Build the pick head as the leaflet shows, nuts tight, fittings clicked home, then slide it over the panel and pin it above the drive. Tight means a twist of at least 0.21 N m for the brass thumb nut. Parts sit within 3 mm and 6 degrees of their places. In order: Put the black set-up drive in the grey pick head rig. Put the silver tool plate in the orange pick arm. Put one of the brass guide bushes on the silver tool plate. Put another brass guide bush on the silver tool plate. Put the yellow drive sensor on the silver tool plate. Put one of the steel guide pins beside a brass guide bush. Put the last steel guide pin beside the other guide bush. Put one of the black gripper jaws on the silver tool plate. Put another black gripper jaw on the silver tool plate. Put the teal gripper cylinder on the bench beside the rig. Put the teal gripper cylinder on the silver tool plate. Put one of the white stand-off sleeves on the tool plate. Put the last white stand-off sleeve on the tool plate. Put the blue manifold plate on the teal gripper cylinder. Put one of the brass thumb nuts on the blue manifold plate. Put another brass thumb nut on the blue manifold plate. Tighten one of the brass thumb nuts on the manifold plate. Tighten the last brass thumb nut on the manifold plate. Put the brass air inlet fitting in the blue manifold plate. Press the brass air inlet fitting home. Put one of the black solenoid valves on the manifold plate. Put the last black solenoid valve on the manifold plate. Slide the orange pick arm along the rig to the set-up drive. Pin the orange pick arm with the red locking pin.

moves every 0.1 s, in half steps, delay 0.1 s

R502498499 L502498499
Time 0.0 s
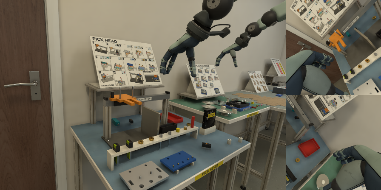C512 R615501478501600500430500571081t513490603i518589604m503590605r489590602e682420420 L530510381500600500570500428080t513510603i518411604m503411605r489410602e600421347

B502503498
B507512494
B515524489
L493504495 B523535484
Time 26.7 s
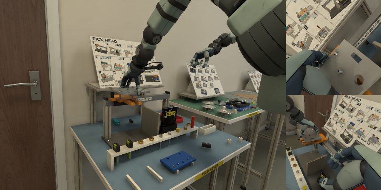C512 R571504458477582448409500541029t512518605i520560605m505561605r492534555e659437435 L491538433499600506557505418080t512516600i518405601m504408604r490407601e534439371

hold
hold
hold
hold
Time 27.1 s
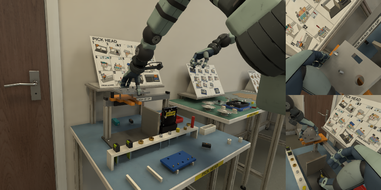C512 R571504459477582448409500541029t512518605i520560605m505561605r492534555e659437435 L491538433500600505557504418080t512516600i518406602m504408604r489407601e534439371

hold
L500496496501500497500
L500496496501500495500
L498500497501500495500
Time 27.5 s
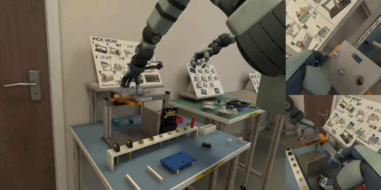C512 R571504459477582448409500541029t512518605i520560605m505561605r492534555e659437435 L491538433502600505557503418080t512516600i518406602m504408604r489407601e533439370

L498504497
L501506497
L501506497t498484503i499514504m500507501r500507502
L501508497
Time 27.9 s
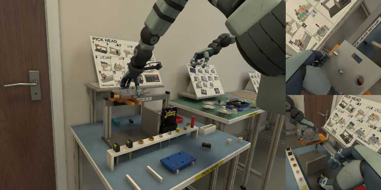C512 R571504459477582448409500541029t512518605i520560605m505561605r492534555e659437435 L491539433503600505557503418080t512516600i518406602m504408604r490407601e532439371

L501508497
L501508497
L501506497
L501508497
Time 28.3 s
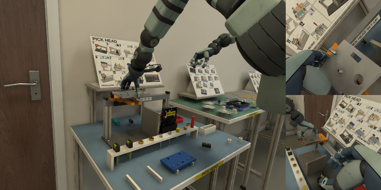C512 R571504459477582448409500541029t512518605i520560605m505561605r492534555e659437435 L491542433503600505557503418080t513515601i517405601m503408604r489407601e531441372

L501508497
L501508497
L499506498t497486504m501508502r501507502
L499506498
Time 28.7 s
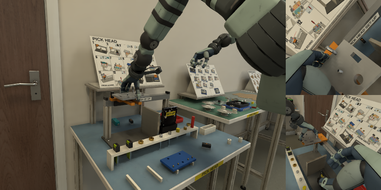C512 R571504459477582448409500541029t512518605i520560605m505561605r492534555e659437435 L491544433503600505557503418080t513515600i517405601m504408604r489407601e531442373

L501508497
L501508497
L501508497
L500508496t497484504m500506501
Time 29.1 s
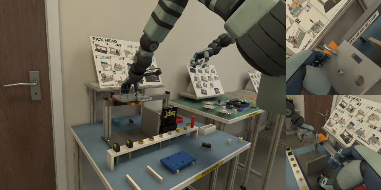C512 R571504459477582448409500541029t512518605i520560605m505561605r492534555e659437435 L491545433503600506557503418080t512517600i518407602m504409604r490408601e530443373

L499498498500500500500
L499498498
hold
hold
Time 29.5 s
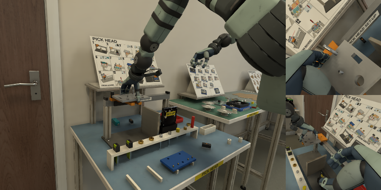C512 R571504459477582448409500541029t512518605i520560605m505561605r492534555e659437435 L491545433502600506557504418080t512517600i518406602m504409604r490408601e530443373

L501498497499500498500
hold
Lt498485504i500512504r501506502
L500500496t499493502i500506502m500503500r500503501
Lt500501500i500501500m501500500r500501500
Li500500499m500499500r500500499
L501498497t500501499i500500499m500499500r500499499
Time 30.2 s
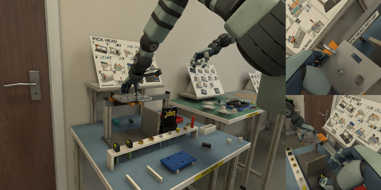C512 R571504459477582448409500541029t512518605i520560605m505561605r492534555e659437435 L491546433503600506557504418080t512517600i518405601m504408604r489407601e530443373

Lt500501499i500499499m500499499
Lt500501499i500497499m500499499r500498499
Lt499504497i500495497m500495496r500494497
Lt498503498i500496498m500494496r500494496
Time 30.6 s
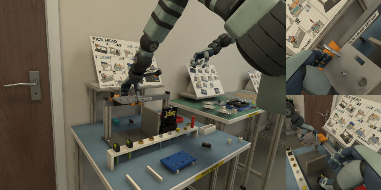C512 R571504459477582448409500541029t512518605i520560605m505561605r492534555e659437435 L491545433503600506557503418080t512519599i518405600m504406603r489406600e530443373

Lt499501499
Lt501500500
L501488497
L501472497t501500500
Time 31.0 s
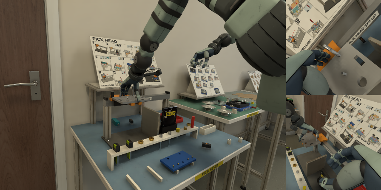C512 R571504459477582448409500541029t512518605i520560605m505561605r492534555e659437435 L491545433503600506557503418080t512521598i518401598m504400599r489400596e530443373

L501462497
L500466496
L500478496
L499490498
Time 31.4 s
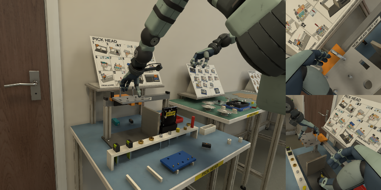C512 R571504459477582448409500541029t512518605i520560605m505561605r492534555e659437435 L491539433503600506557503418080t512521598i518401598m504400599r489400596e532439370

hold
hold
hold
Lt500499500
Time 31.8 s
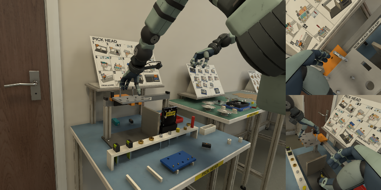C512 R571504459477582448409500541029t512518605i520560605m505561605r492534555e659437435 L491538433503600506557503418080t512521598i518401598m504400599r489400596e532439370

Lt500497502i501503502m500502501r500509503
Lt501494504i501507505m501505503r500539501
Lt503492505i502509506m501508505r501559482
Lt501492504i501508504m501508505r502553461
Lt499494502m501506503r501529460
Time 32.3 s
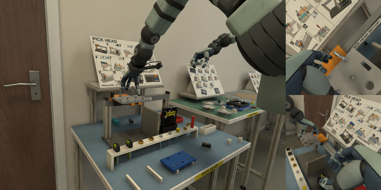C512 R571504459477582448409500541029t512518605i520560605m505561605r492534555e659437435 L491538433503600506557503418080t513516601i519406602m504404602r490437596e532439370

hold
hold
Lr501500497
hold
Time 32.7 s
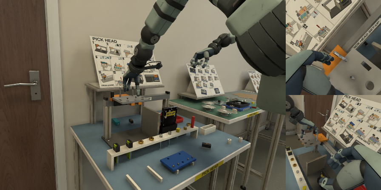C512 R571504459477582448409500541029t512518605i520560605m505561605r492534555e659437435 L491538433503600506557503418080t513510603i519411604m505410605r491466557e532439370

hold
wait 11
L507492489500510500500t500492501i500507501m500503500
L518486480500524500500t500489501i500510501m500507500
L541490460498538501500t500487501i500512501m500510500
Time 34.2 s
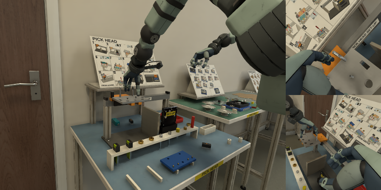C512 R571504459477582448409500541029t512518605i520560605m505561605r492534555e659437435 L493537431503600505551503414076t513504604i519417605m505413605r492466556e532437368

L561502441498550501500t500488500i501511500m500511500
L571520435498558501500t500488500i500511500m500511500
L571536440498560501500t500488500i500511500m500511500
L564554451496560500500t500488500i500511500m500511500
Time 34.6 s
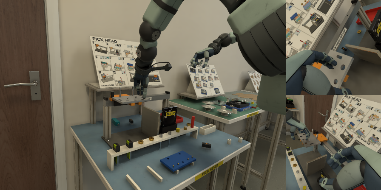C512 R571504458477582448409500541029t512518605i520560605m505561605r492534555e659437435 L505539421503600503520503402052t513492604i520429605m505425605r492466556e530434363

L552566463497560502500t500495500i500505500m500511500
L540576474498560501500t500497500i500505500m500507500
L529584483499560503500t500498500i500504500m500505500
L513592495499560503500i500503500m500504500
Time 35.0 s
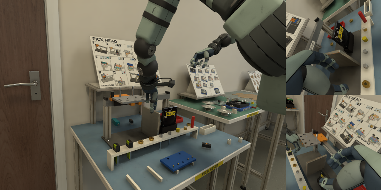C512 R571504459477582448409500541029t512518605i520560605m505561605r492534555e659437435 L515553414503600500477501403034t513484604i520437605m505437605r492466556e521442365

L503596501499556503500t500496500i500502500r500500499
L496590505499546503500t500501500m500501500r499500500
L495576503499534503500t500498500i500501500m500501500
L497554502501522502500t500500501i501500500
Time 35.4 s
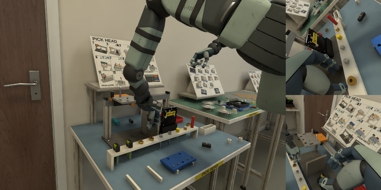C512 R571504459477582448409500541029t512518605i520560605m505561605r492534555e659437435 L515574414501600499441499419029t513482604i520440605m505440605r491466555e511464375

L499534498501512502500t500499500i500499500
L501514497500506500500r501500500
L501504497
hold
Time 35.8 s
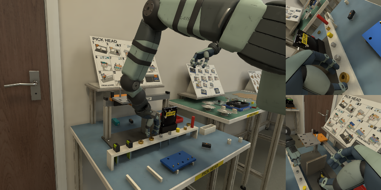C512 R571504459477582448409500541029t512518605i520560605m505561605r492534555e659437435 L515579415501600499436499423028t513481604i520439605m505440605r492466556e510469376

hold
hold
Li500501500
L502504499
L502516499503500501500
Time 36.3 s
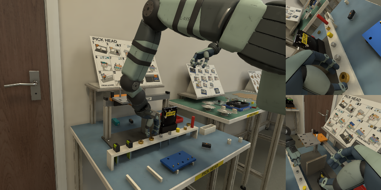C512 R571504459477582448409500541029t512518605i520560605m505561605r492534555e659437435 L515579415501600499436499423028t513481604i520440605m505440605r492466556e510469376

L502522499
L502520499
L502514499
hold
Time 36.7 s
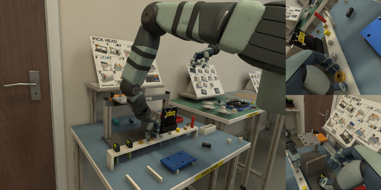C512 R571504459477582448409500541029t512518605i520560605m505561605r492534555e659437435 L515583415500600500436500423028t513481604i520440605m505440605r492466556e510472377

hold
Lt500499500i500501500m500501500
Lt500495500i500505500m500505500
Lt500492500i500508500
Lt500496500i500504500m500505500
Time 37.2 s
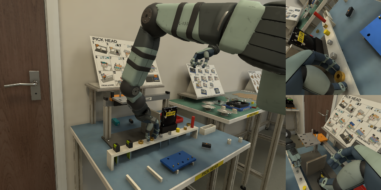C512 R571504459477582448409500541029t512518605i520560605m505561605r492534555e659437435 L515584415500600500436500423023t513479604i520443605m505443605r492466556e509473377

Lt500496500i500505500m500505500
Lt500501500i500501500m500505500
Lt500497499i500502499m500501499
Lt501491498i499504499m500502499r500500498
Lt501485496i499506498m500504498
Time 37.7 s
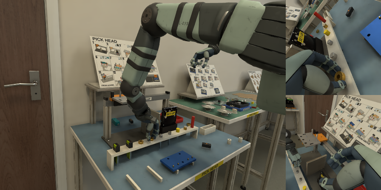C512 R571504459477582448409500541029t512518605i520560605m505561605r492534555e659437435 L515584415500600500436500423017t513477604i520447605m505447605r492466556e510473377

Lm500505498r500500497
Lt501487496i499508498m500507497
Lr500500498
L501498497r500500498
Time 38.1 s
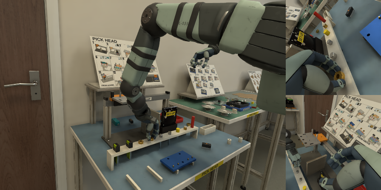C512 R571504459477582448409500541029t512518605i520560605m505561605r492534555e659437435 L515584415500600500436500423014t513474604i520447605m505447605r492466553e509473377

L501482497
L499458498i499507498r500500498
L500428500503492501500
L501410497502482499500r500500498
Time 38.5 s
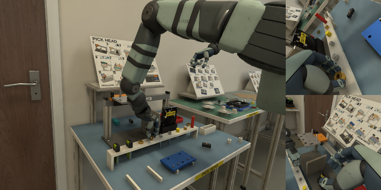C512 R571504459477582448409500541029t512518605i520560605m505561605r492534555e659437435 L515580415500600500436500423014t513474604i520448605m506447605r492466551e510470376

L496400498500468500500
L493398500500454500500r499499498
L489402502499446498500
L488412503499444498500
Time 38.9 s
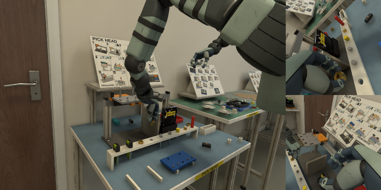C512 R571504459477582448409500541029t512518605i520560605m505561605r492534555e659437435 L514558415500600501459501409014t513474604i520448605m506447605r492465548e518446368

L483422510500444500500
L477428520500444500500r500499499
L472438535499444498500
L468452544499446498500
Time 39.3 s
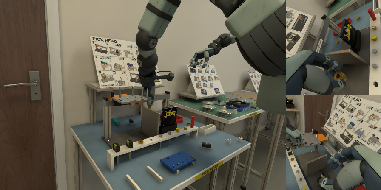C512 R571504459477582448409500541029t512518605i520560605m505561605r492534555e659437435 L510544418500600500494500400014t513474604i520448605m506447605r491465547e526437364

L469470546500454500500
L473486541500462500500
L482498529500472500500
L489506513500482500500
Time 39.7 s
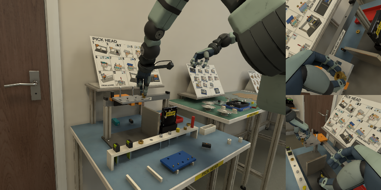C512 R571504459477582448409500541029t512518605i520560605m505561605r492534555e659437435 L504537427501600499527499404014t513474604i520448605m506447605r491464547e534434366

hold
L499500498501498502500
L501498497
hold
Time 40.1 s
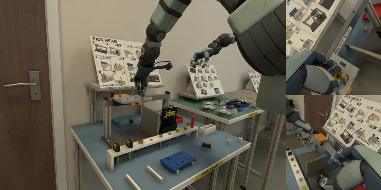C512 R571504459477582448409500541029t512518605i520560605m505561605r492534555e659437435 L503538429501600499535499406014t513474604i520448605m506447605r491464547e536436368

L501500497
L501502497502500499500
L501504497503500498500
L501506497502500496500
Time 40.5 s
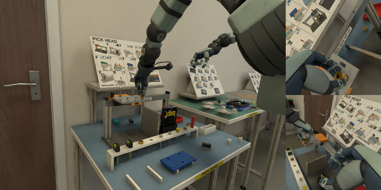C512 R571504459477582448409500541029t512518605i520560605m505561605r492534555e659437435 L503538429501600500535500406014t513474604i520448605m506447605r491464547e535436368

L501506497502500496500
L501504497
L501504497
L501504497
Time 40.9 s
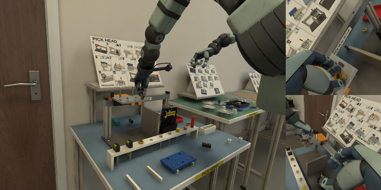C512 R571504459477582448409500541029t512518605i520560605m505561605r492534555e659437435 L503540430503600502535500406014t513474604i520448605m506447605r491464547e534436368

L502502499
hold
L499500498
hold
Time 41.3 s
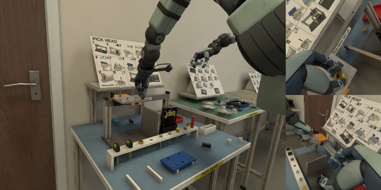C512 R571504459477582448409500541029t512518605i520560605m505561605r492534555e659437435 L503540430503600502535501406014t513474604i520448605m506447605r491464547e534437369

L498500497
L499500494
hold
L502498496
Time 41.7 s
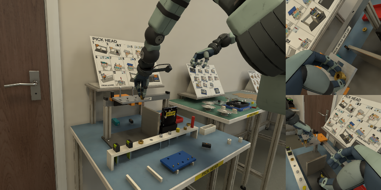C512 R571504459477582448409500541029t512518605i520560605m505561605r492534555e659437435 L503541429503600502535501406014t513474604i520448605m506447605r491464547e533437369

hold
L501500497t502487496
L499502498
L499504498
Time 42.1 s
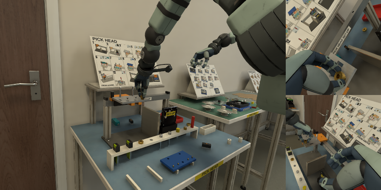C512 R571504459477582448409500541029t512518605i520560605m505561605r492534555e659437435 L503541429503600502535501406014t513474604i520448605m506447605r491464547e533437369

L501506497
L501506497
L501506497
hold
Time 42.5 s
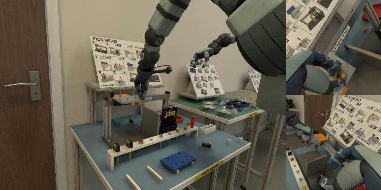C512 R571504459477582448409500541029t512518605i520560605m505561605r492534555e659437435 L503542430503600502535500406014t513474604i520448605m506447605r491464547e533438370

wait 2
L501500497t501493498i499504499m500503499
Lt500499500i500501500m500501500
Lt500501500i500499500m500499500
hold
Lt500501500i500499500m500499500
Li500499500m500499500
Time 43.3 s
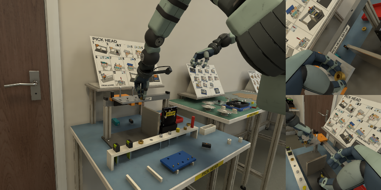C512 R571504459477582448409500541029t512518605i520560605m505561605r492534555e659437435 L503543430503600502535501406018t513476604i521446606m506445605r491464547e533438370

Lt500505500i500494500m500495500
Lt500505500i499492500m500493500r500501504
Li499494500r500502505
Li500498500m500498500r500502506
Lr500501505
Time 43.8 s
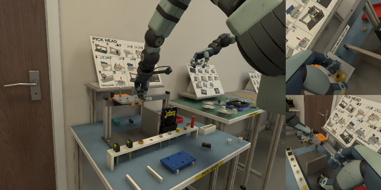C512 R571504459477582448409500541029t512518605i520560605m505561605r492534555e659437435 L503543430503600502535501406029t513481604i520439606m506439605r491466552e533438370

hold
L500488496
L500472496r500500501
L505464488501508502500
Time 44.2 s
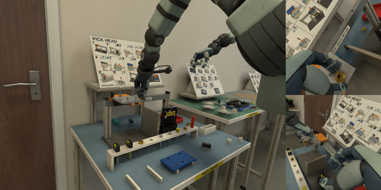C512 R571504459477582448409500541029t512518605i520560605m505561605r492534555e659437435 L503540429503600502535501406029t513481604i520440606m506439605r491466555e533437368

L515470470500520500500
L524492449500534500500
L527520431498544501500
L523550429498550501500
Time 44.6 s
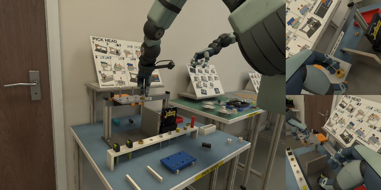C512 R571504459477582448409500541029t512518605i520560605m505561605r492534555e659437435 L508538420502600501514501401029t513482604i520440606m506439605r491466555e530433362

L514574436498554501500
L502590452500556500500
L491598468501554502500
L482600478501552502500
